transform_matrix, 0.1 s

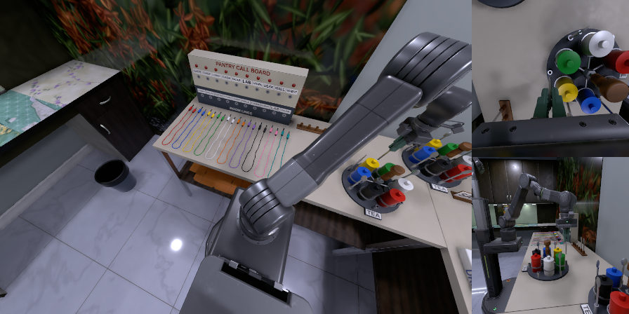R 530 -449 170, 0 -1 -100, -100 -9 0, 5. Base. Camera -101 24 699, 53 21 -82, 37 -93 0
matrix: 0.086 -0.996 -0.003 0.530 -0.996 -0.086 -0.005 -0.449 0.005 0.003 -1.000 0.170; gripper: 0.005
base: 0.000 0.000 0.000

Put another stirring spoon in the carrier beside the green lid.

matrix: 0.008 -1.000 -0.004 0.529 -1.000 -0.008 -0.004 -0.454 0.004 0.004 -1.000 0.163; gripper: 0.000
